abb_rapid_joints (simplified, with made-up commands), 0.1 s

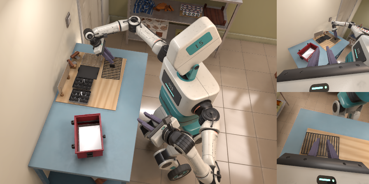R joints 107 77 -114 75 -69 115 -153, 305 -503 89, -51 26 -82, 45 89 0, 31. L joints 87 59 -31 97 -52 91 -3, 409 189 444, 20 -85 -49, -91 -35 23, 30. Torso joints 288. Base. Camera 742 697 1434, -30 -52 -80, -91 40 8
T_ROB_R: MoveAbsJ [106.6,76.7,-113.5,75.5,-69.0,115.2,-152.7], v10, fine, tool0;
T_ROB_R: g_MoveTo 30.5;
T_ROB_L: MoveAbsJ [86.6,58.8,-30.5,97.1,-52.4,90.8,-3.4], v10, fine, tool0;
T_ROB_L: g_MoveTo 29.7;
Set_torso [287.9];
Set_base [0.0,0.0,0.0];

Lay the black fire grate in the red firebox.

T_ROB_R: MoveAbsJ [104.5,76.7,-113.9,75.8,-69.2,113.0,-153.1], v100, fine, tool0;
T_ROB_L: MoveAbsJ [86.6,58.7,-30.5,97.1,-52.4,90.8,-3.3], v10, fine, tool0;
